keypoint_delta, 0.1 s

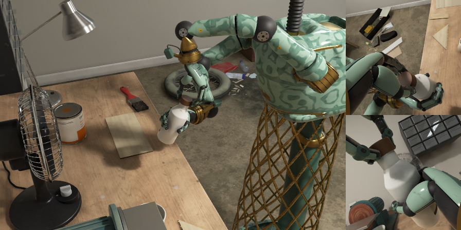R -13 685 978, -25 8 -97, -89 -41 19, 27, tips 13 18 102, 17 60 103, 4 55 104. L 29 606 1004, -43 90 -2, -85 -39 36, 28, tips 12 -18 104, 18 -59 105, 3 -58 104. Camera 881, -1 55 84, 100 2 0

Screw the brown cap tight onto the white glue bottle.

R500499500487494503514507497t505531490i500484497m499485492 L501498499512506496486494507t501483496i500510498m500505499
